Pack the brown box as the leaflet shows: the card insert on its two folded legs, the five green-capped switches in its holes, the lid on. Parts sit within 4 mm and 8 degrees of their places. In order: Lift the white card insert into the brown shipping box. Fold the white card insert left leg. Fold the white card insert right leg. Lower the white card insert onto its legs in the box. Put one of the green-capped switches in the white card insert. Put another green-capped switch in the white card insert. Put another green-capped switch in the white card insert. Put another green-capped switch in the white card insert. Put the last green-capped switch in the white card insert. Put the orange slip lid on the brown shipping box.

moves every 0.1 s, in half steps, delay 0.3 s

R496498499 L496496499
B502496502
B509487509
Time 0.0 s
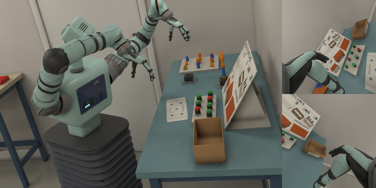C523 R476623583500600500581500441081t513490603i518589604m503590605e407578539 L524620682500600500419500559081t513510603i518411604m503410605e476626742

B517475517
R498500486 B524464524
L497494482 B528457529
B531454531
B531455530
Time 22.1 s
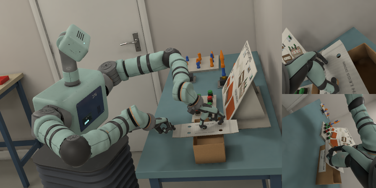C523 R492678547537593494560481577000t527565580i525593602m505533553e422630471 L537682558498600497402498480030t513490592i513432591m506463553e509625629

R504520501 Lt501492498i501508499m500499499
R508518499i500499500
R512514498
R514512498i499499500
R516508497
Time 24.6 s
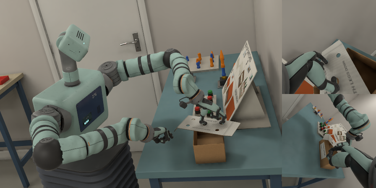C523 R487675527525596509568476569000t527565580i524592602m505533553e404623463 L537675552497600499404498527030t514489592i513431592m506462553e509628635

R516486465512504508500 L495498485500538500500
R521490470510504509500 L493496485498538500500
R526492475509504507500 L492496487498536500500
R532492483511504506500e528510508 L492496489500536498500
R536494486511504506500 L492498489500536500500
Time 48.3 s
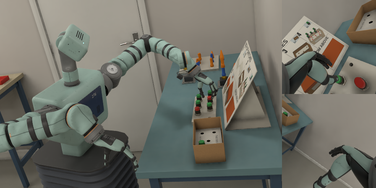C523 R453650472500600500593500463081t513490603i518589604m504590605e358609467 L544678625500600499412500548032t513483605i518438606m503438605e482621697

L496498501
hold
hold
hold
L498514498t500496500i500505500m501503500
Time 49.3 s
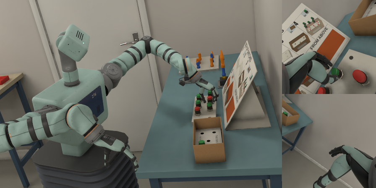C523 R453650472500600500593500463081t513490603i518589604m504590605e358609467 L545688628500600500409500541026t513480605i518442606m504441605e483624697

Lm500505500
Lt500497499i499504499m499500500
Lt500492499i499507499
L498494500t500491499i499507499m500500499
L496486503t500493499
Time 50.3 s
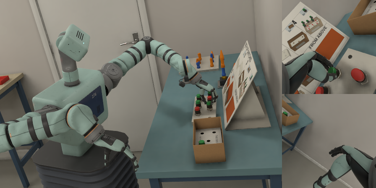C523 R453650472500600500593500463081t513490603i518589604m504590605e358609467 L545687628500600500409500542017t512477605i517447606m503447605e482623697

L481454446500522500500t501490497i500508497m500502499
L475476425500524500500i500508498e538516471
L471488412500522500500e546520462
L468494408498522500500e549526455
L466498406498522500500e550526449
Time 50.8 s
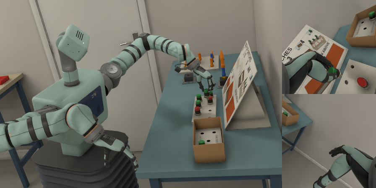C523 R453650472500600500593500463081t513490603i518589604m504590605e358609467 L542669621500600500419500559017t513476605i518447606m503447605e482619696

L466496406500522500500
L466496408500522500500
L468496408498522500500
L468496406498524500500
L469496414500522500500
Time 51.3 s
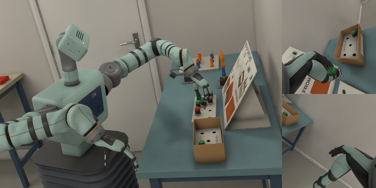C523 R453650472500600500593500463081t513490603i518589604m504590605e358609467 L534668595500600501433500575016t512476604i519447606m503447605e495626683

L479498449500512498500
L491496485498504498500
L496496503
Lt502491498
hold
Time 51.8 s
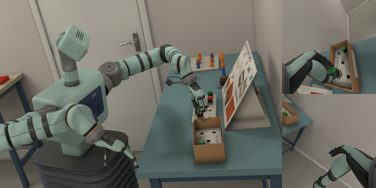C523 R453650472500600500593501463081t513490603i518589604m504590605e358609467 L527668573500600501448499586016t512476604i519447606m503447605e505630666

hold
L500498500
hold
hold
L498496502
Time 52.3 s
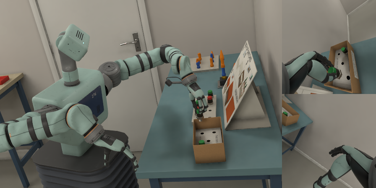C523 R453650472500600500593500463081t513490603i518589604m504590605e358609467 L527668573500600500449500586016t513476604i519447606m503447605e505630666

hold
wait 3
L496524503496498501500
L497550505492498501500
L497550505
L499538504498500498500
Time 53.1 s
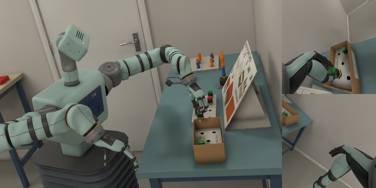C523 R453650472500600500593500463081t513490603i518589604m504590605e358609467 L527668572500600500449500586016t513476604i519447606m503447605e505630666

L498524502
L498512500
hold
hold
hold
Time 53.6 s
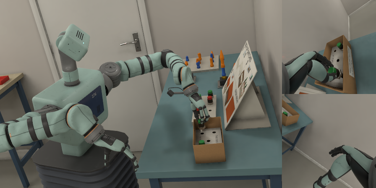C523 R453650472500600500593500463081t513490603i518589604m504590605e358609467 L527680573500600496448503585016t513476605i519447606m503447605e504637668

hold
hold
L496496503
hold
hold
L498496500
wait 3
L498502502
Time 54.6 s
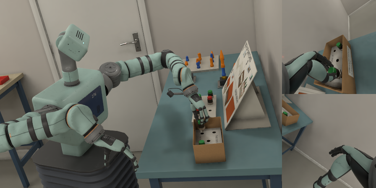C523 R453650472500600500593500463081t513490603i518589604m504590605e358609467 L526680573500600496448503585016t513476605i519447606m503447605e504638668

L498510502
L498514502
L498516502
L498516502
L498514500t503491498i499509497
L498506500
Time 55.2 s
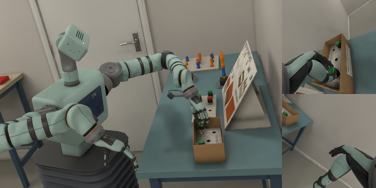C523 R453650472500600500593500463081t513490603i518589604m504590605e358609467 L526683573500600496448503585016t513476605i519447606m503447605e504639668

hold
hold
hold
L498498502t501492498i499506498m500501500
Lt500497499i500502499m500501500
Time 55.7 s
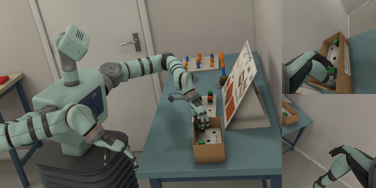C523 R453650472500600500593500463081t513490603i518589604m504590605e358609467 L526686573500600496448503585016t514476605i519448606m503447605e504641668

L498496502t500501500i500499500m500499500
Li500499500
Lt500502500i500499500m500498500
Lt500502500i500498500m500497500
Lt500505500i500494500m500494500
Lt499505500i500492499m500494500
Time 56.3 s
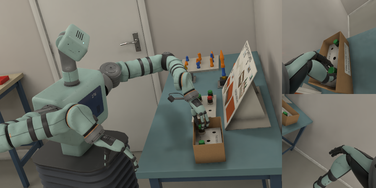C523 R453650472500600500593500463081t513490603i518589604m504590605e358609467 L526686573500600496448503585019t514478605i519446606m503447605e504641668

hold
Li499497500m500497501
Lt499500500i499500500
L498494502m500499500
L498488502500498500500
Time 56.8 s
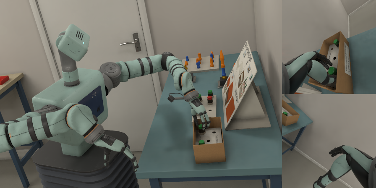C523 R453650472500600500593500463081t513490603i518589604m504590605e358609467 L526686573500600496448503585031t514483605i519439605m503440605e504641668

L498464502500492500500
L498438502500486500500
L499438516500482500500
L502452534500480502500
L504474560502480502500
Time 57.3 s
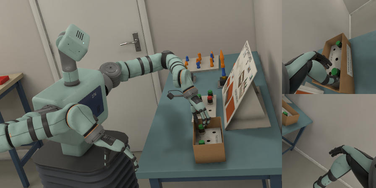C523 R453650472500600500593500463081t513490603i518589604m504590605e358609467 L527681573500600496444503583032t513483605i518438605m503438605e504639668

L506492582502480500500
L508502594502480500500
L508504596500480502500
L508504596500480502500
L508506596502480500500
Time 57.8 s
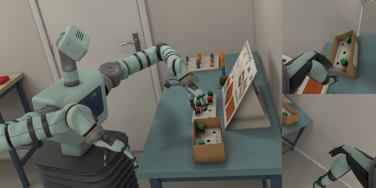C523 R453650472500600500593500464081t513490603i518589604m504590605e358609467 L528673588501600497430503571032t513483605i518438605m503438605e499630677

L508506596502480500500
L508504596502480502500
L507504600502480502500
L507506604502480502500
L507512592502482502500
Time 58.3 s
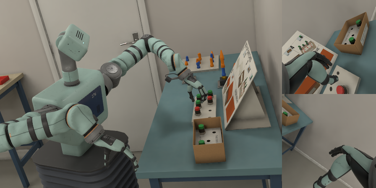C523 R453650472500600500593500463081t513490603i518589604m504590605e358609467 L530675615501600498417502556032t513483605i518438605m503438605e484621695

L506518574502480500500
L504528546502480500500
L499538520502482500500
L499526506502488500500
hold
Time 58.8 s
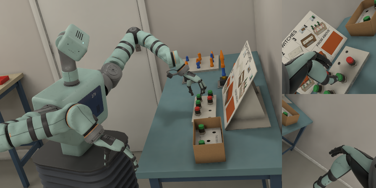C523 R453650472500600500593500463081t513490603i518589604m504590605e358609467 L532679638500600499408501540032t513483605i518438605m503438605e468609702

hold
hold
hold
hold
hold
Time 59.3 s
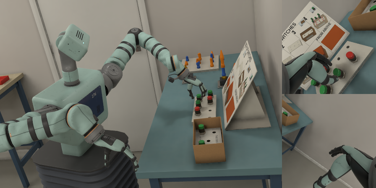C523 R453650472500600500593500463081t513490603i518589604m504590605e358609467 L533684640500600500406500533032t513483605i518438605m503438605e469611702

L500516498t500495500i500504500m500504500
L500530498t500494500i500505500m500505500
L498526500i500505500
L498514500t500495500i500505500m500505500
L498504500t500495500i500505500m500505500
Lt500500499i500505500m500505500
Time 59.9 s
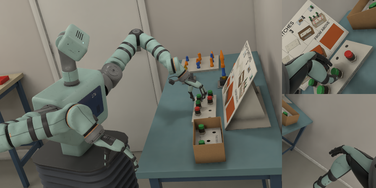C523 R453650472500600500593500463081t513490603i518589604m504590605e358609467 L533688639500600500406500533026t513480605i518441605m503441605e471613702

Li500500499m500505500
Lt500496499i500503499m501500500
Lt501490499i500504499m500499500
L496496501t501490498
L496486501m500501499
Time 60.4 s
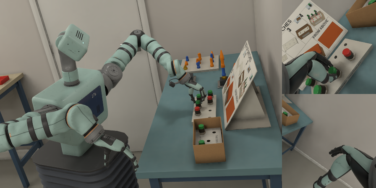C523 R453650472500600500593500463081t513490603i518589604m504590605e358609467 L533690639500600500406500533019t513478605i518446606m503448605e471614702

L498470500t501493499i499506499m500502499
L500438500500504500500
L499412496500510500500
L497414484500512500500t501492498m500502499
L496432466500512500500i500507498
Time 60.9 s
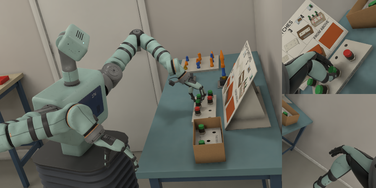C523 R453650472500600500593500463081t513490603i518589604m504590605e358609467 L533687639500600500406500533017t513475604i518445606m503447605e470612702

L496456440500512500500t501491497
L496478416500512502500m500502499
L496490403500514500500e577550465
L497496399500514500500e580552456
L495496397498512500500e579548442
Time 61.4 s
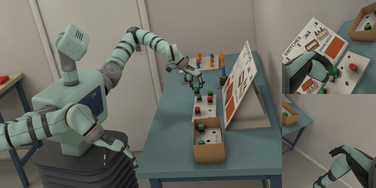C523 R453650472500600500593500463081t513490603i518589604m504590605e358609467 L532668632500600500410500543017t513475605i518446606m503447605e470610702

L493496400498512498500e574544435
L493496400500512498500
L493496400500512498500
L493496400498512500500
L495496399498512500500
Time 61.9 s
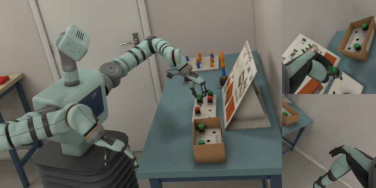C523 R453650472500600500593500463081t513490603i518589604m504590605e358609467 L532668604500600500416499554016t513475604i518445606m503447605e491624688

L495498399500512498500
L496498401500512498500
L496496401498512498500
L495496408498512498500
L495496444
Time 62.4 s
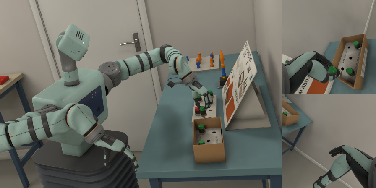C523 R453650472500600500593500463081t513490603i518589604m504590605e358608467 L531668575499600501422499563016t513475604i518445606m503447605e506631664

L497498484
hold
hold
hold
hold
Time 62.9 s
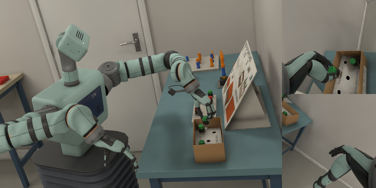C523 R453650472500600500593500463081t513490603i518589604m504590605e358608467 L530668556500600501427499569016t513475604i518445606m503447605e509633646

L500496502
L501496504
hold
Li499508497
hold
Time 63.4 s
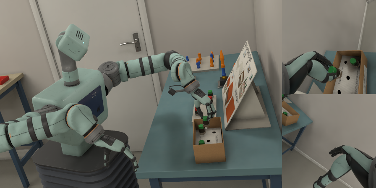C523 R453650472500600500593500463081t513490603i518589604m504590605e358608467 L531668556500600500427500569016t513475604i518445606m503447605e509633647

hold
hold
hold
L498526502496502501500
L499552504492502501500
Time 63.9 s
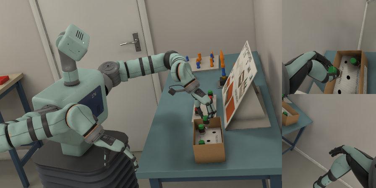C523 R453650472500600500593500463081t513490603i518589604m504590605e358608467 L531668557500600500427500569016t513475604i517446605m503447605e509633647

L499550504
L499538504
L498524502
L498512502
hold
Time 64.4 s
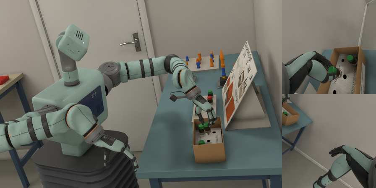C523 R453650472500600500593500463081t513490603i518589604m504590605e358609467 L531676557499600497428502569016t513476604i517446605m503447604e509639649

L498498502
hold
hold
hold
hold
L496502501502500498500
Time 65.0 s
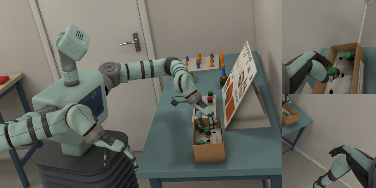C523 R453650472500600500593500463081t513490603i518589604m504590605e358608467 L531681557499600497428502569016t513476604i517446605m503447604e509642649

L496506501
L496512501502500500500
L498516500
L498516502
L499514504
hold
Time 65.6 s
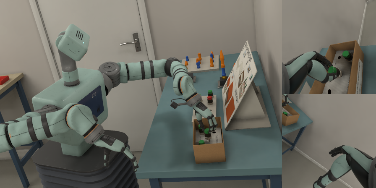C523 R453650472500600500593500463081t513490603i518589604m504590605e358608467 L530683557500600498428501569016t513476604i517446605m503447604e509643649

L498498502
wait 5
Lt500495499i500504499m500501500
Lt500499500i500501500m500501500
Lt500501500i500499500m500499500
Lt500501500i500498500m500498500
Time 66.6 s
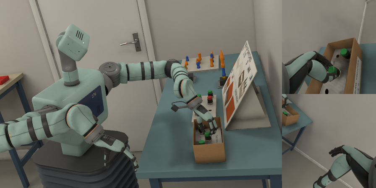C523 R453650472500600500593500463081t513490603i518589604m504590605e358608467 L530686557500600498428501569016t513476604i517446605m503448604e508645649

Lt500502500i500498500m500497500
Lt500503500i500497500m500497500
Lt500506500i500495500m500494500
Lt500505500
Lm500496501
hold
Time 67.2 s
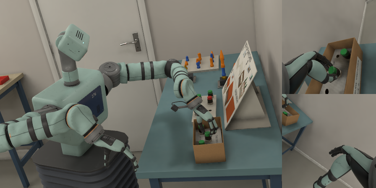C523 R453650472500600500593500463081t513490603i518589604m504590605e358608467 L530686557500600498428501569022t512478605i518443606m503445605e508645649

hold
Lm501499500
L498496502
L498492502
L498476502500498500500
L498450502500492500500
L500438510500488500500
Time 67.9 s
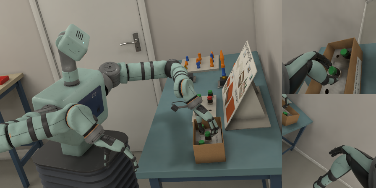C523 R453650472500600500593500463081t513490603i518589604m504590605e358608467 L530686557500600498428501569032t512483605i518438606m504438606e508645649

L500442526500488500500
L500460547500488500500
L502482573500488500500
L505496590500488502500
L506502598500488502500
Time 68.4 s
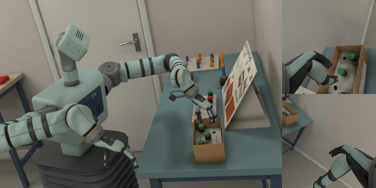C523 R453650472500600500593500463081t513490603i518589604m504590605e358608467 L531673561501600498422501563033t512483605i518438606m504438606e509637650

L506502598502488502500
L504502599502488502500
L504504599502488500500
L504504599502488500500
L504502599500488502500
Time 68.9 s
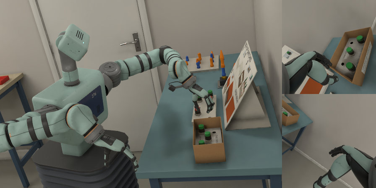C523 R453650472500600500593500463081t513490603i518589604m504590605e358608467 L532673585500600499415501553033t512483605i518438606m504438606e503633670

L504502599500488502500
L506504598502486500500
L506502596502488500500
L504502597500488502500
L504502597500488502500
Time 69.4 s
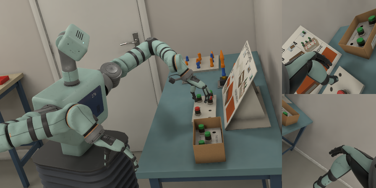C523 R453650472500600500593500463081t513490603i518589604m504590605e358608467 L534675612500600499410501543033t512483605i518438606m504438606e488625692

L505502601502488500500
L505502605502486500500
L505506601502486500500
L502512585500488500500
L502522562500488500500
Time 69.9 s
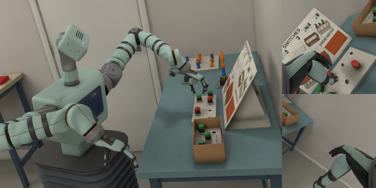C523 R453650472500600500593500463081t513490603i518589604m504590605e358608467 L535676640500600499405500532033t512483605i518438606m504438606e470611702

L501534532502488500500
L500532512502490500500
L498516502
hold
hold
